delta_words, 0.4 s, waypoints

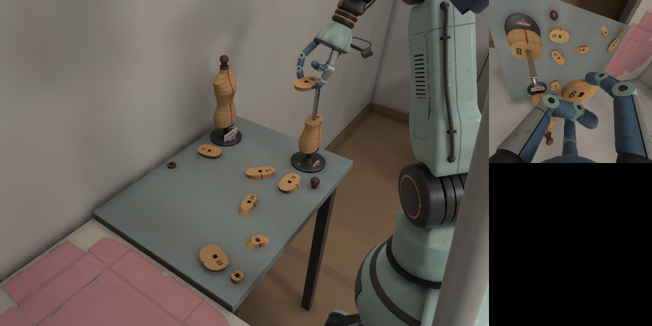R 186 453 939, -39 88 -27, -71 -48 -52, 49, tips 0 28 102, 31 16 148, -31 16 149. Base. Camera 1576, 1 61 79, 100 -1 0

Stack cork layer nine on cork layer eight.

R right 35 down 6 away 49 tipnear 1 ccw 18 tipleft 1 close 15i494499499m507498499
